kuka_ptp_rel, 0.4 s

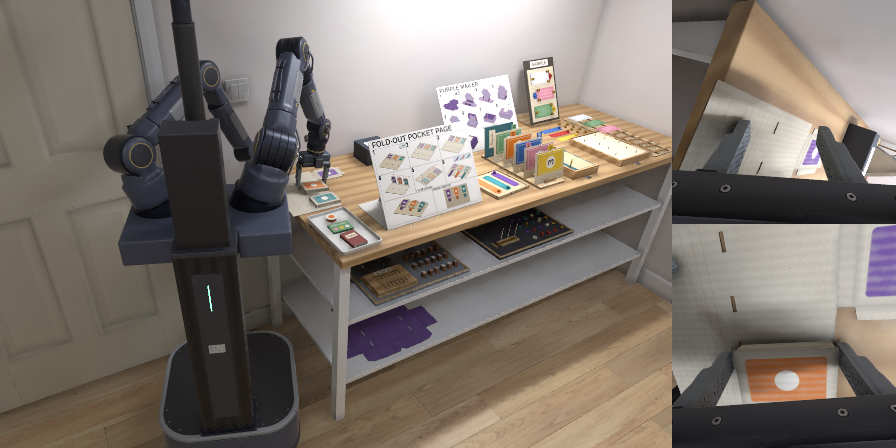R joints 0 50 -37 103 29 33 -69, 409 -342 22, -5 14 -99, 33 -93 -15, 100. L joints -45 78 -6 93 13 -28 72, 478 -229 41, 56 -53 -64, 47 -44 77, 64. Torso joints 571. Base. Camera -1334 -166 945, 83 -13 -53, -14 -99 2

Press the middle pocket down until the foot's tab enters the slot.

R: PTP_REL {A1 -3.28, A2 1.06, A3 -1.03, A4 3.09, A5 0.22, A6 -7.07, A7 2.06}
R: GRIP(98.3)
L: PTP_REL {A1 -0.05, A2 0.04, A3 -0.03, A4 -0.09, A5 0.07, A6 0.07, A7 -0.02}
L: GRIP(65.4)
